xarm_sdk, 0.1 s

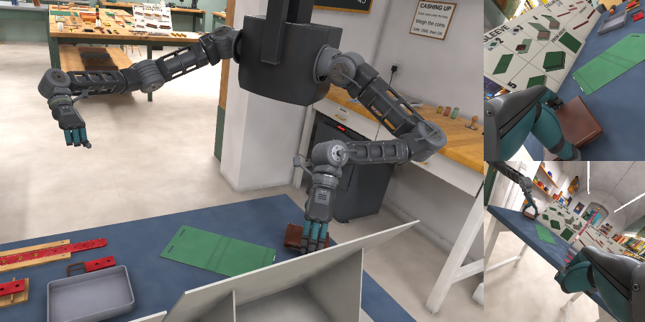R 674 -266 988, 7 27 -96, 31 91 27, 0, tips 35 65 102, 21 42 63, 6 41 64, -10 38 59. L 473 385 908, 0 0 -100, -93 -36 0, 82, tips 15 1 125, 21 -96 125, 4 -96 125, -13 -96 122. Base. Camera 1200 604 1471, -76 -47 -45, -56 82 11
right.set_servo_cartesian([673.9, -266.0, 988.0, 164.0, -1.3, 161.8])
right.set_gripper_position(0)
right.move_thumb(34.7, 65.2, 102.0)
right.move_index(20.6, 42.3, 63.5)
right.move_middle(5.7, 40.6, 64.4)
right.move_ring(-9.7, 37.8, 58.5)
left.set_servo_cartesian([473.0, 384.5, 908.1, 180.0, 0.2, -68.7])
left.set_gripper_position(726)
left.move_thumb(15.1, 1.0, 124.8)
left.move_index(21.1, -95.7, 125.4)
left.move_middle(3.9, -96.2, 125.1)
left.move_ring(-12.7, -96.2, 121.6)
base.move(0.0, 0.0, 0.0)

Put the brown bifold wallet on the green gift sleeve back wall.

right.set_servo_cartesian([674.5, -266.2, 988.4, 164.0, -1.3, 161.8])
right.move_thumb(34.5, 65.2, 102.6)
right.move_index(20.7, 42.2, 63.4)
right.move_middle(5.6, 40.6, 64.3)
right.move_ring(-9.7, 37.8, 58.4)
left.set_servo_cartesian([491.5, 365.0, 927.7, 180.0, 0.3, -72.5])
left.set_gripper_position(591)
left.move_thumb(14.7, -16.3, 125.9)
left.move_index(21.0, -86.6, 126.5)
left.move_middle(3.9, -90.8, 125.2)
left.move_ring(-12.6, -92.9, 122.3)
base.move(0.0, 0.1, 0.0)
